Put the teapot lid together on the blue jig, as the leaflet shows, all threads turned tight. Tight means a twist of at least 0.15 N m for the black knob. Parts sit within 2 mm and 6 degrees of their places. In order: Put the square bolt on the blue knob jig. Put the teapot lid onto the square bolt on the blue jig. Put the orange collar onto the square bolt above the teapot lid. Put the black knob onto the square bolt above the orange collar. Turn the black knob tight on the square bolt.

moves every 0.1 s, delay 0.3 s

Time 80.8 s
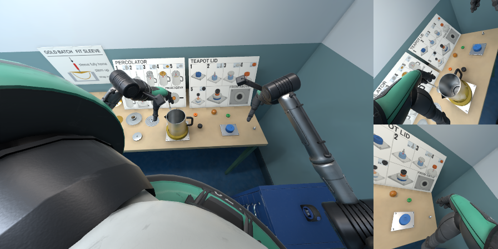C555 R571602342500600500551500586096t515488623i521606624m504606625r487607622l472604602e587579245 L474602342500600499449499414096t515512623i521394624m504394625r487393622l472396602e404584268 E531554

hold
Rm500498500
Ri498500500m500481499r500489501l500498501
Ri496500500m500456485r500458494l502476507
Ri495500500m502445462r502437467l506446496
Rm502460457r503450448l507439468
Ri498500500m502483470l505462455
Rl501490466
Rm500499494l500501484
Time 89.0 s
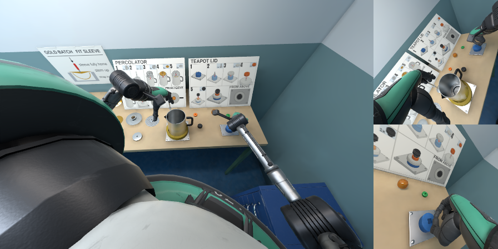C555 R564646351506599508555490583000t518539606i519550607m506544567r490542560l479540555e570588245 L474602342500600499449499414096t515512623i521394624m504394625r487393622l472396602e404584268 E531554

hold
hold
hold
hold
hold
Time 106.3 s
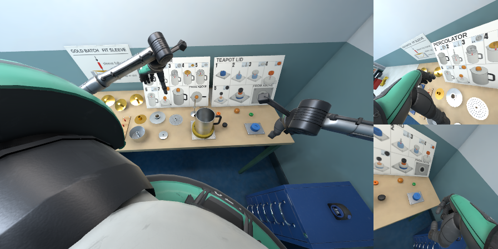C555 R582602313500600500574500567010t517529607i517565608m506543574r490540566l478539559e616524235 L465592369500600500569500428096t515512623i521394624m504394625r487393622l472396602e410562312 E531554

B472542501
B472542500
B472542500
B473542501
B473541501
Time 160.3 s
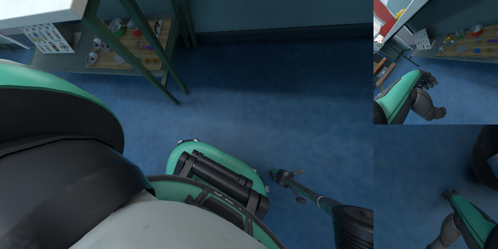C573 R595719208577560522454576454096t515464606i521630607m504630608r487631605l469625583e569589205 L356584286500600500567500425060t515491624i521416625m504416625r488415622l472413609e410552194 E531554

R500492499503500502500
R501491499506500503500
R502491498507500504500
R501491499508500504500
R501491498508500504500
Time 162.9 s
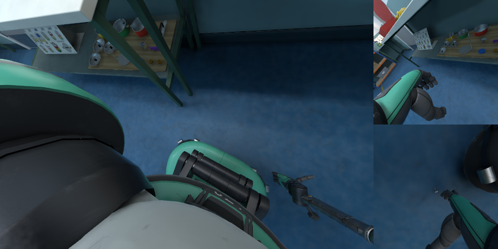C573 R596709208570562535444578472096t515464606i521630607m504630608r487631605l469625583e590578194 L356584286500600500567500425060t515491624i521416625m504416625r488415622l472413609e410552194 E531554

Rt564569499i504510493m500515499r498505498l498499501
Rt552595476i505511492m500520494r496511495l494499501
Rt508599461r496511494l492498501
Rt479572467i502503497
Rt475538482i500501498
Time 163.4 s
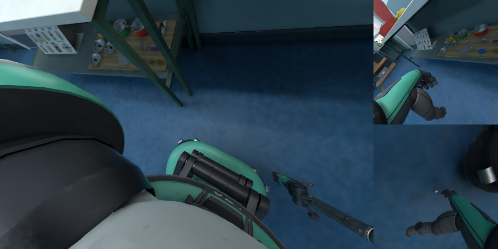C573 R596709208570562535444578472096t582529607i525641600m504647606r485638602l466624584e590578194 L356584286500600500567500425060t515491624i521416625m504416625r488415622l472413609e410552194 E531554

Rt483514495i500502498
Rt490505500i500502497l499500500
Rt493503500
hold
Ri500499500
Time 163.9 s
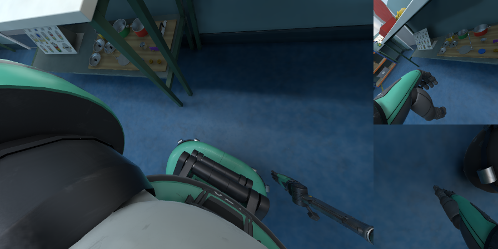C573 R596709208570562535444578472032t561602574i527644597m504653602r483645598l461623585e590578194 L356584286500600500567500425060t515491624i521416625m504416625r488415622l472413609e410552194 E531554

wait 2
Rt501499501i501501500
Rt506495503i503501500m500501499r499501499
Rt508493505i505501499m501503497r497502498l497500499
Rt509490508i506502497m501503496r496502497l494501498
Rt508489508m501502497r496502497l493500498
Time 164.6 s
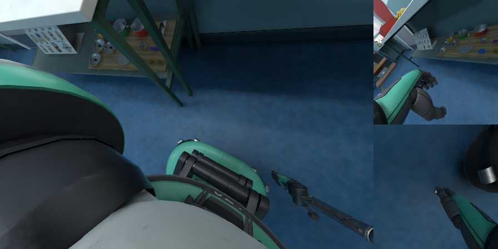C573 R596709208570562535444578472029t555604574i527644596m504653602r483645598l460623585e590578194 L356584286500600500567500425060t515491624i521416625m504416625r488415622l472413609e410552194 E531554

Rt504493506r497501498l494500499
Rt501496504r498503496l496500499
Rt501498502r499502497
Rt503497501
Rt502498500
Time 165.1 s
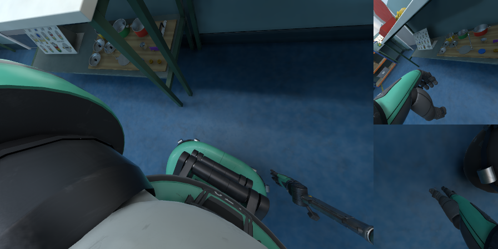C573 R596709208570563535444578472046t567591585i534646593m505656598r478646596l453623583e590578194 L356584286500600500567500425060t515491624i521416625m504416625r488415622l472413609e410552194 E531554

hold
hold
hold
hold
R500500501499497499500
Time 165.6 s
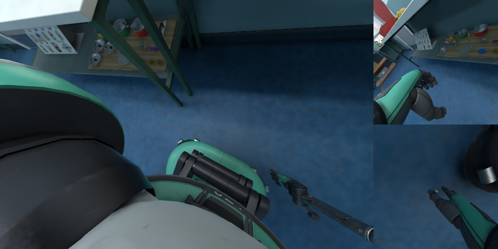C573 R596709208570562535444578472049t568588586i534646593m505657598r477648593l451623582e590578194 L356584286500600500567500425060t515491624i521416625m504416625r488415622l472413609e410552194 E531554

R501500503498492498500
R501501505498489498500
R500501505498488498500
R499501505498488497500
R500501505498489497500
R499501504498489497500
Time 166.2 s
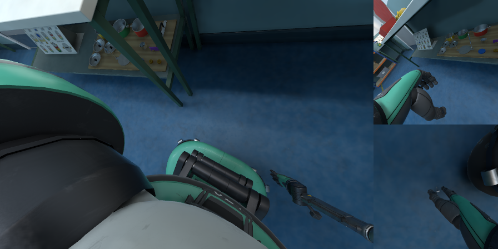C573 R596709209567562542450579463049t568588586i534646593m505657598r477648593l450623582e590578196 L356584286500600500567500425060t515491624i521416625m504416625r488415622l472413609e410552194 E531554

R499501504498488497500
R498501504497488498500
R498502504497488498500
R498502504498488497500
R497502503498488497500
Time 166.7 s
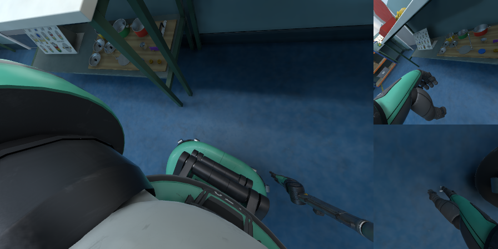C573 R595710212559560554464579450049t568588586i534646593m505657598r477648593l450623582e588579198 L356584286500600500567500425060t515491624i521416625m504416625r488415622l472413609e410552194 E531554

R497502502497488498500
R497502502497488498500e496503498
R497502502498489497500
R496502500498489497500
R496502501498489497500
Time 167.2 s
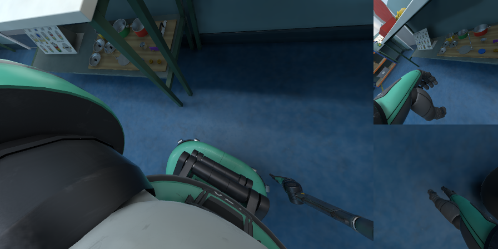C573 R593711214549561562479578441049t568588586i534646593m505657598r477648593l450623582e586581200 L356584286500600500567500425060t515491624i521416625m504416625r488415622l472413609e410552194 E531554

R497503501498489498500
R495503501498489498500e496503497
R496502500498490498500e496503496
R497502499498491498500
R496502500498490498500
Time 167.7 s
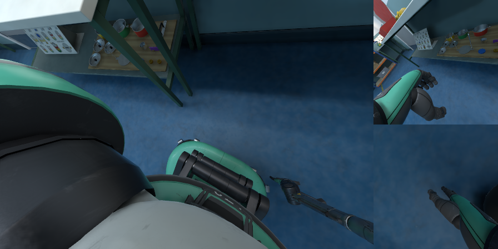C573 R591712215538561569496576435049t568588586i534646593m505657597r477648593l450623582e583582200 L356584286500600500567500425060t515491624i521416625m504416625r488415622l472413609e410552194 E531554

R495503499498490498500e495503497
R496503499498491498500e495503495
R496503498498491498500
R497502499499492498500
R498503499499495499500
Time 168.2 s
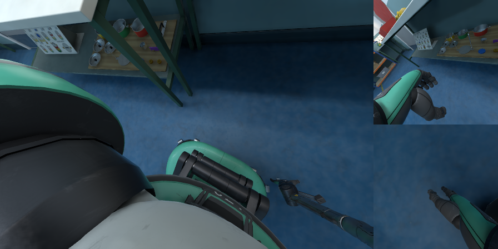C573 R588714215527563573512573433049t568588586i534646593m505657597r477648593l450623582e581584198 L356584286500600500567500425060t515491624i521416625m504416625r488415622l472413609e410552194 E531554

R499505499
R499505500
R499505500
R500505500
R500505500
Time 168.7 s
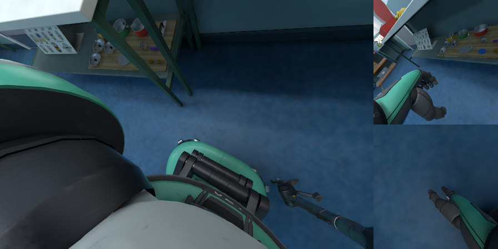C573 R587716215520564574521571433049t568588586i534646593m505657597r477648593l450623582e577586198 L356584286500600500567500425060t515491624i521416625m504416625r488415622l472413609e410552194 E531554

R501503500
hold
R500500500
hold
hold
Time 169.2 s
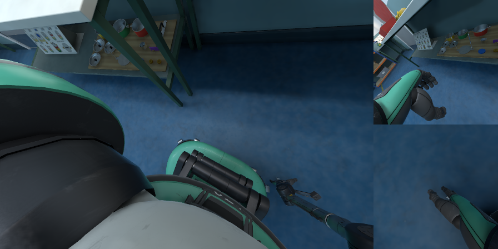C573 R587719215520564574521571433049t568588586i534646593m505657597r477648593l450623582e573588198 L356584286500600500567500425060t515491624i521416625m504416625r488415622l472413609e410552194 E531554

R500500500
R500501500
hold
R500501500
hold
R500501499
hold
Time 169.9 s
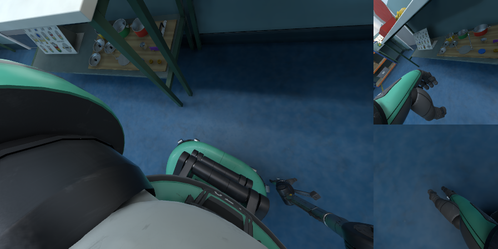C573 R587719215520564574521571433049t568588586i534646593m505657597r477648593l450623582e572588198 L356584286500600500567500425060t515491624i521416625m504416625r488415622l472413609e410552194 E531554

R500501500
R500501501
hold
R500501500
hold
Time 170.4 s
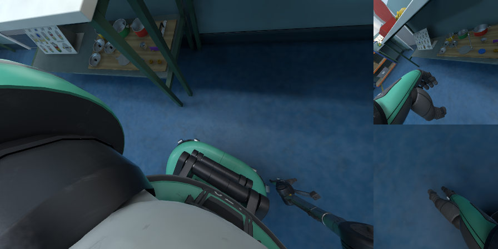C573 R587720215520564574521571433049t568588586i534646593m505657597r477648593l450623582e570589198 L356584286500600500567500425060t515491624i521416625m504416625r488415622l472413609e410552194 E531554

R500501500
R500500500m500499502
hold
hold
Rm500501499
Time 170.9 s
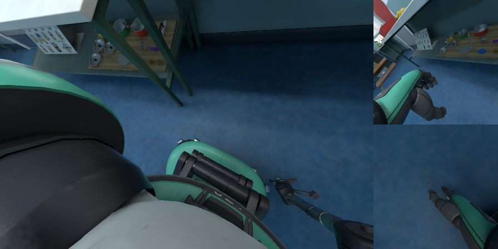C573 R587720215520564574521571433049t568588586i534646593m505657598r477648593l450623582e569589198 L356584286500600500567500425060t515491624i521416625m504416625r488415622l472413609e410552194 E531554

hold
Rm500501498
hold
R500498500m500502498
R500498501
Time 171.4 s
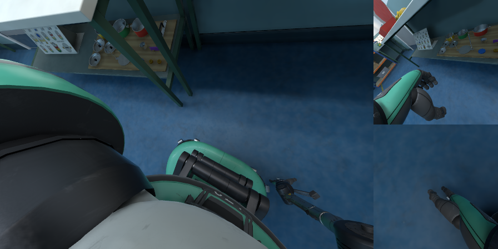C573 R587720215520564574521571433049t568588586i534646593m506657598r477648593l450623582e569589198 L356584286500600500567500425060t515491624i521416625m504416625r488415622l472413609e410552194 E531554

R500498502m500502498
R500499502
R501500502
R500500502
R500500502
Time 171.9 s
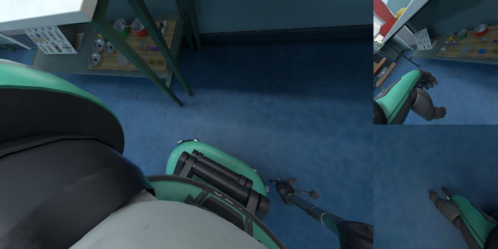C573 R586720215520564574521571433049t568588586i534646593m506658596r477648593l450623582e570589198 L356584286500600500567500425060t515491624i521416625m504416625r488415622l472413609e410552194 E531554

R500500502
R500500502
R500499502
hold
hold
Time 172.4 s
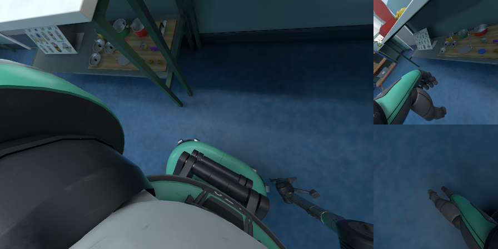C573 R587720216520564574521571433048t568588586i534646593m506656599r477648593l450623582e570589198 L356584286500600500567500425060t515491624i521416625m504416625r488415622l472413609e410552194 E531554

R500500501
R500500502
R500500502
R500500502
R500500502
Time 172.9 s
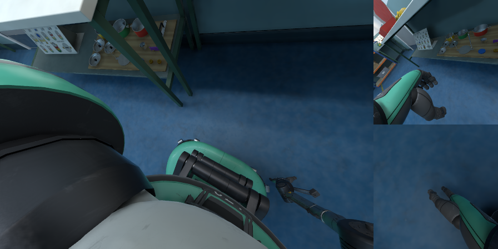C573 R587720217520564574521571433048t568588586i534646593m506656599r477648593l450623582e570589199 L356584286500600500567500425060t515491624i521416625m504416625r488415622l472413609e410552194 E531554

R500499502
R500499502
R501500502
R501500502
R500500502
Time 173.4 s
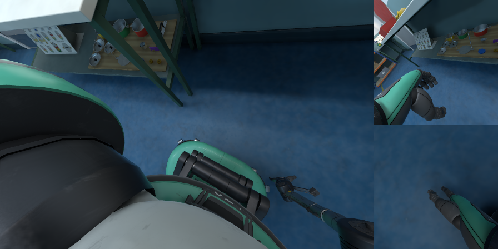C573 R587720218520564574521571433048t568588586i534646593m506656599r477648593l450623582e570589199 L356584286500600500567500425060t515491624i521416625m504416625r488415622l472413609e410552194 E531554

hold
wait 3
Rt498504497i498499501r500500501
Rt498508493i495498502m499499500r502499502l502500500
Rt491512491i494498503m499499501r504498503l505500501
Rt489512492i495499502m499500499r504499501l507500502
